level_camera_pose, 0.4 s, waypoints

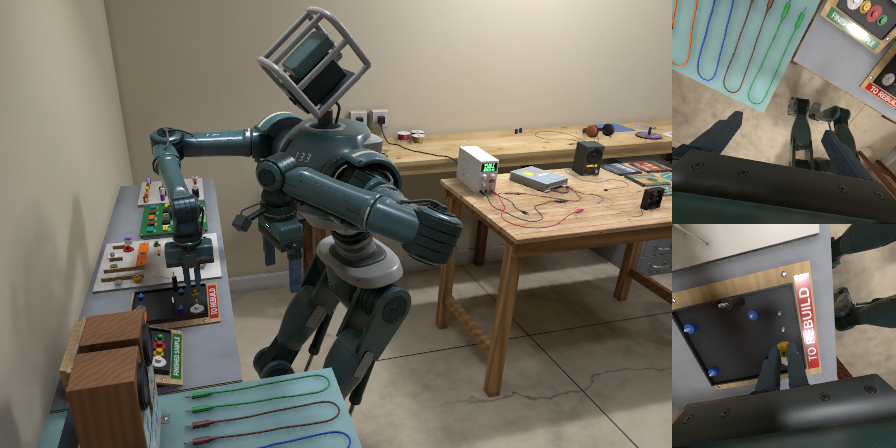R -352 695 1148, 0 100 0, 96 0 27, 11. L -105 524 923, 0 100 0, -49 0 87, 110. Base. Camera 755, 0 41 91, 100 0 0
R412674537500600500596500527011 L474631481500600500451500587110 B500500500

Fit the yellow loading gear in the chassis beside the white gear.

R413677536500600500596500527009
